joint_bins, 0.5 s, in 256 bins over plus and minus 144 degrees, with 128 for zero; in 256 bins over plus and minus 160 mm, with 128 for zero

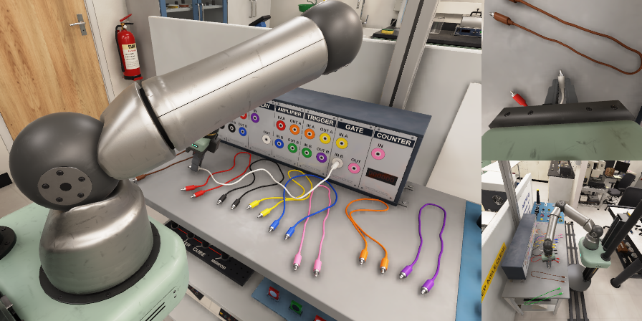R joints -147 -70 -115 120 -73 44 -33, 430 193 838, -8 28 -96, 95 30 0, 12. Torso joints 570. Base. Camera -78 -336 1306, 69 50 -53, 59 -81 1

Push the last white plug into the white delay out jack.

131 129 131 129 131 128 128 0 128 128 128 128
